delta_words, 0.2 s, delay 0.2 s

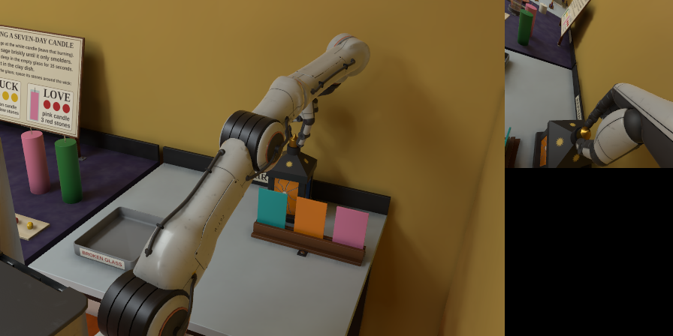R 141 569 1315, -1 100 -1, -59 0 81, 13, tips 23 43 177, 22 90 178, 10 64 89, -14 61 80, -31 59 72. Base. Camera 1667, 2 45 89, 100 -4 0

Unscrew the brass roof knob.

R left 1 near 1 cw 22 open 4t500497500i500502500m500498504r500498503l501498503 B500500500
